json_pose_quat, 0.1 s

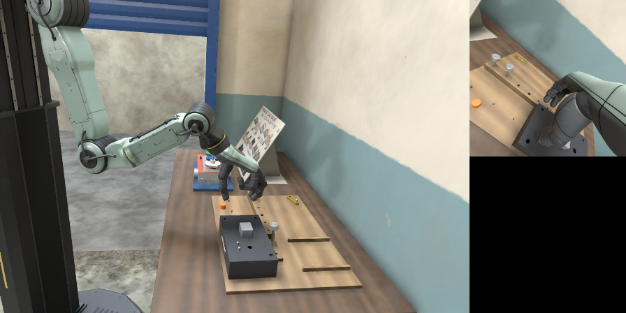R 589 52 937, 1 1 -100, 90 43 2, 61, tips 20 16 149, 31 96 150, 8 96 150, -13 49 80. Base. Camera 748 -782 1343, -20 92 -32, 97 23 7
{"arm": {"position": [0.589, 0.052, 0.937], "rotation": [0.002, 0.534, 0.845, 0.010], "gripper": 0.061, "thumb": [0.020, 0.016, 0.149], "index": [0.031, 0.096, 0.150], "middle": [0.008, 0.096, 0.150], "ring": [-0.013, 0.049, 0.080]}, "base": [0.000, 0.000, 0.000]}

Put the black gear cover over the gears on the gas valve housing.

{"arm": {"position": [0.615, 0.002, 0.928], "rotation": [0.007, 0.549, 0.836, 0.009], "thumb": [0.020, 0.015, 0.149]}}
